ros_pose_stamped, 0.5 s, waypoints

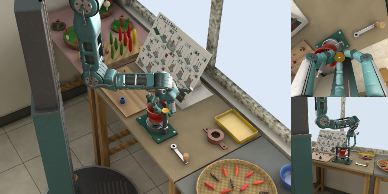R 364 -26 163, -3 7 -100, -61 -79 -4, 31, tips 0 -24 153, 21 12 152, -20 12 153. Base. Camera 38 -1448 1590, 12 72 -68, 99 -17 0
pose: {position: {x: 0.3638, y: -0.0262, z: 0.1626}, orientation: {x: -0.946, y: 0.323, z: 0.023, w: 0.028}}
gripper: {position: 0.0310}
thumb: {thumb_x: 0.0000, thumb_y: -0.0241, thumb_z: 0.1526}
index: {index_x: 0.0205, index_y: 0.0118, index_z: 0.1525}
middle: {middle_x: -0.0205, middle_y: 0.0118, middle_z: 0.1525}
base: {forward: 0.0000, left: 0.0000, turn_left: 0.000}

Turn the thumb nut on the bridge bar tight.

pose: {position: {x: 0.3635, y: -0.0269, z: 0.1628}, orientation: {x: -0.999, y: 0.009, z: 0.014, w: 0.037}}
gripper: {position: 0.0092}
thumb: {thumb_x: 0.0000, thumb_y: -0.0133, thumb_z: 0.1481}
index: {index_x: 0.0094, index_y: 0.0052, index_z: 0.1476}
middle: {middle_x: -0.0088, middle_y: 0.0048, middle_z: 0.1474}
